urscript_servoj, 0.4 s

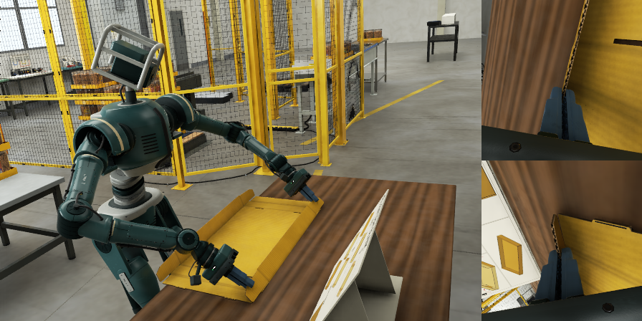R joints 47 60 -74 94 -153 26 -30, 579 -305 31, 76 18 -62, -63 1 -78, 3. L joints 42 56 -64 90 -144 27 -45, 595 298 30, 76 -21 -62, -63 0 -77, 3. Torso joints 427. Base. Camera 1063 -1251 730, -42 85 -30, 90 42 -9
servoj([0.8241, 1.0442, -1.2888, 1.6345, -2.6729, 0.4577, -0.5199]) # right
rq_move(249) # right
servoj([0.7289, 0.9711, -1.1147, 1.5623, -2.5098, 0.4687, -0.7874]) # left
rq_move(248) # left
set_torso([0.427])
set_base([0.000, 0.000, 0.0000])

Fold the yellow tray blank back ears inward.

servoj([1.1161, 0.9792, -1.4775, 1.4974, -1.9988, 0.7065, -0.9527]) # right
rq_move(255) # right
servoj([0.9815, 0.9090, -1.2500, 1.4265, -2.0029, 0.7801, -1.0801]) # left
rq_move(255) # left
set_base([0.000, 0.000, -0.0002])
